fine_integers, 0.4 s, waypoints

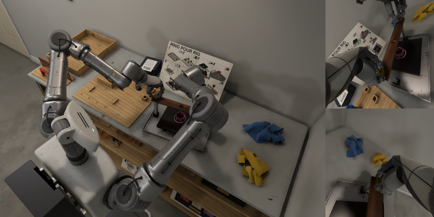R 666 -193 1042, 1 1 -100, -6 -100 -1, 17, tips 16 35 134, 26 67 135, 7 69 135, -11 45 62. L 584 96 1042, 0 1 -100, -86 51 1, 17, tips 16 -35 133, 26 -69 135, 7 -67 135, -10 -44 62. Base. Camera -76 -501 2002, 49 41 -77, 63 -77 0
66574,-19303,104219,-31322,948,-136,1714,1598,3463,13362,2560,6696,13503,650,6897,13500,-1065,4458,6180,58357,9587,104240,-15590,27241,200,1695,1602,-3476,13344,2590,-6867,13490,669,-6715,13495,-1029,-4422,6219,0,0,0

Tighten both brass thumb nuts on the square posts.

66514,-19319,104216,-31453,-366,-13,2000,1598,3363,13362,2560,6796,13503,733,7114,13527,-1065,4351,6439,58343,9590,104332,-16741,26595,68,1937,1590,-3412,13254,2567,-6990,13495,607,-6827,13499,-1030,-4319,6473,0,0,0
